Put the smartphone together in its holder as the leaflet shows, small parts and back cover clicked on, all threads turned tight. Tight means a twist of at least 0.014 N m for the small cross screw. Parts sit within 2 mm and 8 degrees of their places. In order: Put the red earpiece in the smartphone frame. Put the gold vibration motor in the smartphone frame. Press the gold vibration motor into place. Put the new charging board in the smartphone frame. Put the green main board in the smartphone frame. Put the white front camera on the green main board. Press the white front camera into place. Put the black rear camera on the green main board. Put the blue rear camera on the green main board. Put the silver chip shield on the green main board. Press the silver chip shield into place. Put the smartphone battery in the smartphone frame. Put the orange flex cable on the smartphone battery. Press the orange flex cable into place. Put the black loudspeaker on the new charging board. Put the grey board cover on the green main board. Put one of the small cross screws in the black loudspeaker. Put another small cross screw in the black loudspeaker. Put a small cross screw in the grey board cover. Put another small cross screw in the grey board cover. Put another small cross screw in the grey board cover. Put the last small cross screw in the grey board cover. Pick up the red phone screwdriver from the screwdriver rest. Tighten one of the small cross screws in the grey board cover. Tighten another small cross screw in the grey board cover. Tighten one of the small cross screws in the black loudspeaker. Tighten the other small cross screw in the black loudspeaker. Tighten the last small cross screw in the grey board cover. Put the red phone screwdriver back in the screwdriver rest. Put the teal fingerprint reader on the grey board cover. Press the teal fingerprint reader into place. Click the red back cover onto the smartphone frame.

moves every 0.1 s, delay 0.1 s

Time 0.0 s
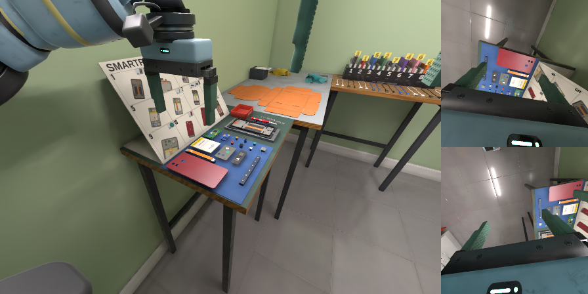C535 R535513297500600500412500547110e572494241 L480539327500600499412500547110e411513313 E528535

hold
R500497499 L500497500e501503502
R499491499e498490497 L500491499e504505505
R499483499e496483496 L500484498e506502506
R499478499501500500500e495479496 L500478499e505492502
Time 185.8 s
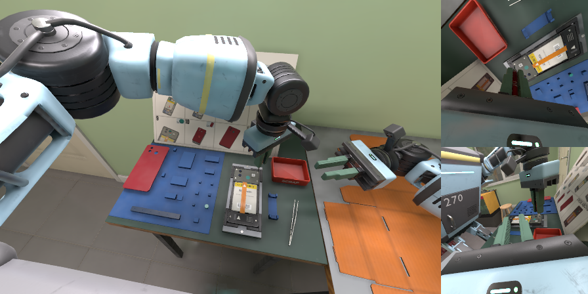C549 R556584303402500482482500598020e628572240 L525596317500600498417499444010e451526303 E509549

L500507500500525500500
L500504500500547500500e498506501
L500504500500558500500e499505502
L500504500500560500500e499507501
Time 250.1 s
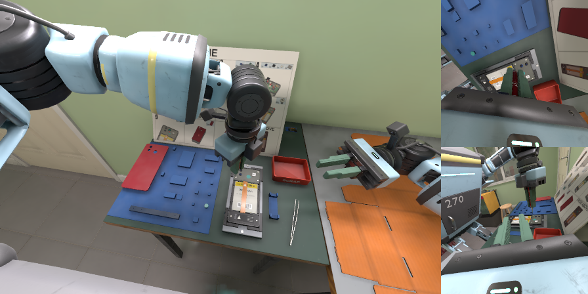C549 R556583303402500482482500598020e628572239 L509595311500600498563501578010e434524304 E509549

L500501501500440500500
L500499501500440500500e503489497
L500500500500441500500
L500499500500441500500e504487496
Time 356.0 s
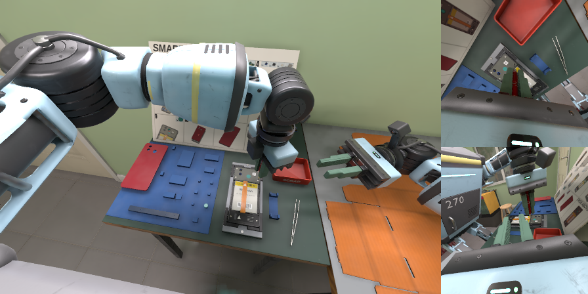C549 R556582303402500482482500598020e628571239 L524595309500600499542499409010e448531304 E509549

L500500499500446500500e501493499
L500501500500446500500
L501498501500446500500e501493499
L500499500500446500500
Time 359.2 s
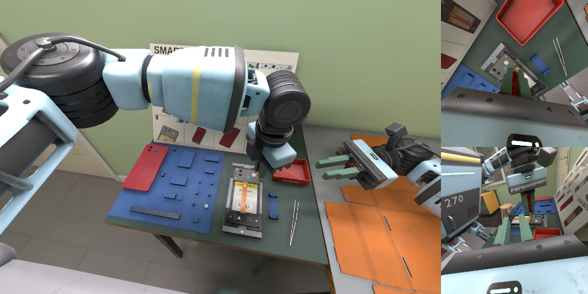C549 R556583303402500482482500598020e628572239 L524596309500600499537499407010e448531304 E509549

L501490497500475500500
L501494497500466500500
Re500500501 L502496497500462501500e503491498
L502496497500461501500e505489497
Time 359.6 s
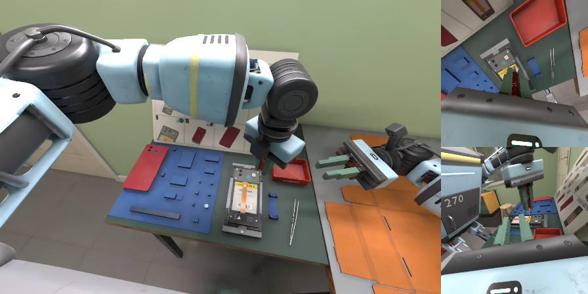C549 R556583303402500482482500598020e628572239 L524591308500600499572499431010e448528304 E509549

L502496497500461500500e504492498
L501496497500461500500e502492498
L502495497500461500500
L502497496500462500500
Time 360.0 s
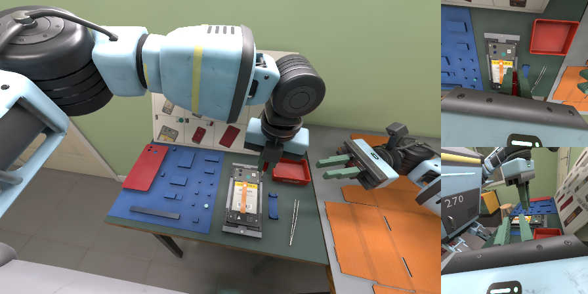C549 R556583303402500482482500598020e628572239 L525589307500600499597500476010e449524303 E509549

L502497496500461500500e502493498
L501496496500461500500e504490497
L501496497501461500500e504488496
L502497497500461500500e504492497
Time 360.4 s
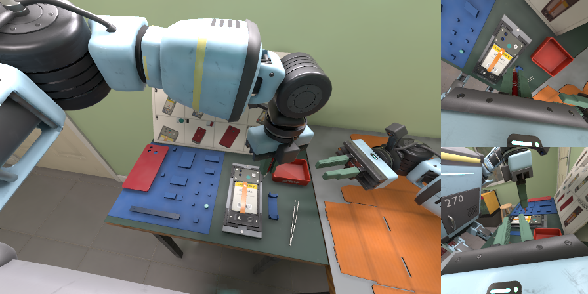C549 R556583303402500482482500598020e628572239 L526588305500600499594501533010e450521302 E509549

L502496497500461500500
L502496497500461500500e504490496
L502496497500462500500e504488495
L502496497500462500500e503488495
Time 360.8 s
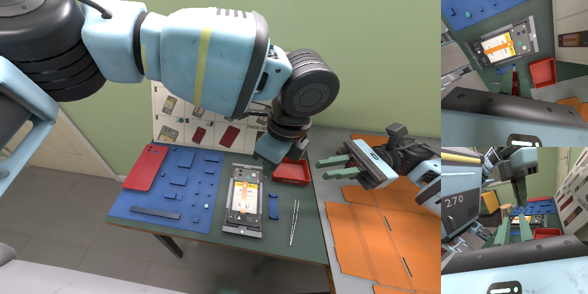C549 R556583303402500482482500598020e628572239 L526586304500600499560501580010e451517300 E509549

L501497497500461500500
L502496496500461500500
L502496497500461500500e504490495
L502496497500461500500e504486493
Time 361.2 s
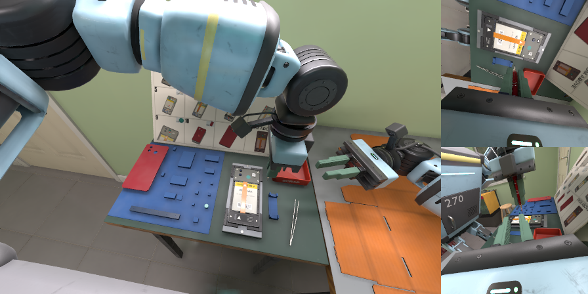C549 R556583303402500482482500598020e628572239 L527585302499600499506501600010e453513299 E509549

L502496497501461500500
L501497497501461500500
L501497497500461500500e504490494
R497500500 L502496497500462500500
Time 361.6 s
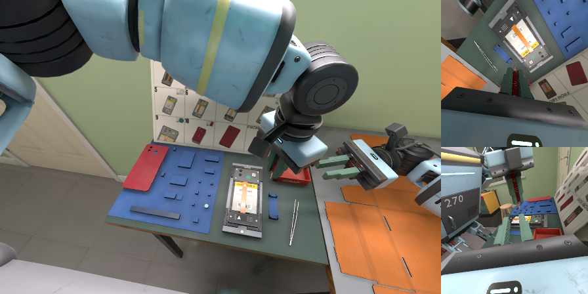C549 R556583303402500482482500598020e628572239 L528583301499600500450500586010e455508296 E509549

R481500497 L502496497500462500500
R463500493 L501496497500461500500e501495497
R455500492 L501496497501461499500e500498499
R458500492 L502496497501461499500e500500500
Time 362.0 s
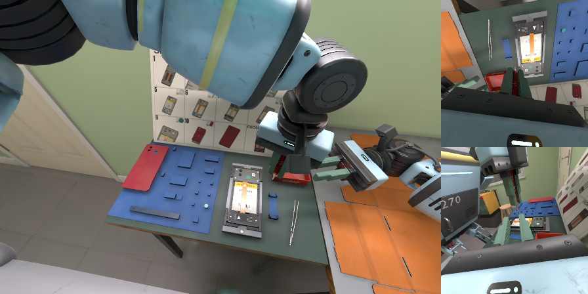C549 R547583302402500482482500598020e627573240 L528582300498600499410499544010e456504294 E509549

R467500494 L502497497500461500500e501498498
R476500496 L501497497500464500500e500502501
R482500497 L501498498500477500500
R485500497
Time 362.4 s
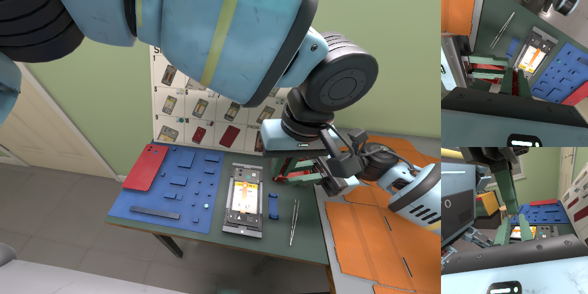C549 R533583299402500482482500598020e625576243 L529580298499600499401499489010e456504293 E509549

R492500498
hold
hold
R500500500500500500480
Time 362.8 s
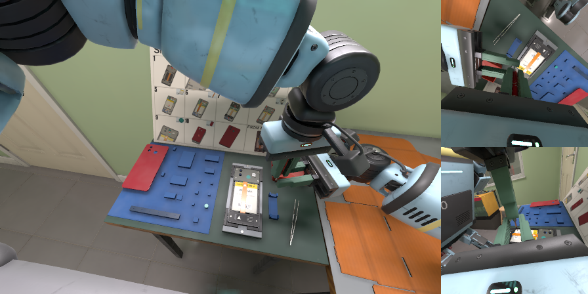C549 R529583298402500482482500598020e624577243 L529580298499600499402499482010e456504294 E509549

hold
R500501500
hold
hold
hold
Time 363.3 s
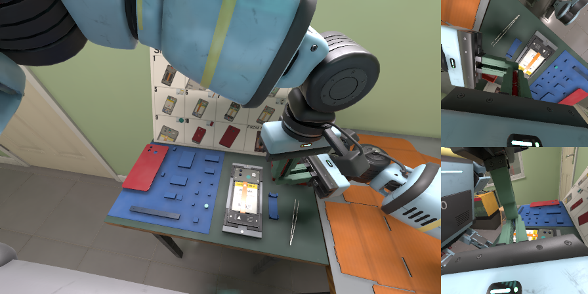C549 R528583298402500482482500598007e624577243 L529580298499600499402499482010e456504294 E509549

R500500500 L500499500501500500510
L500499500501500500507
L500499500500500500500
hold
L500499498
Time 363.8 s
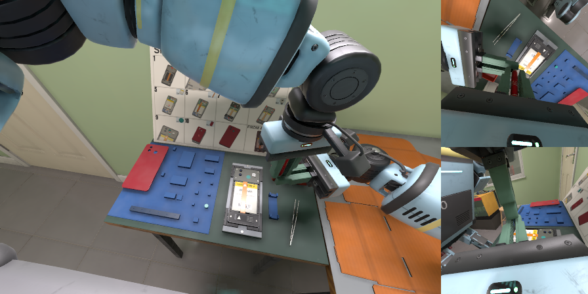C549 R528584298402500482482500598007e624577244 L529580298499600500402499482017e456504294 E509549

L500495495
L502494489
L503496482
R506500501 L497499480e496503503
